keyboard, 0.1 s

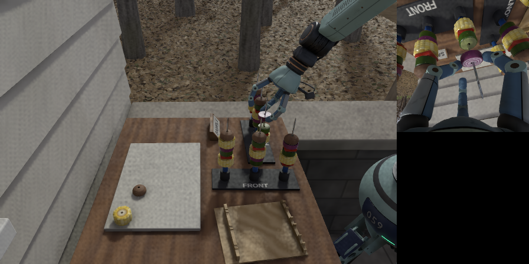R 196 483 819, -52 85 -7, -56 -40 -72, 47, tips 0 -9 147, 40 24 146, -33 19 147. Base. Camera 656, -1 57 82, 100 1 0

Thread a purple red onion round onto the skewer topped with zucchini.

> f6 s1 x4
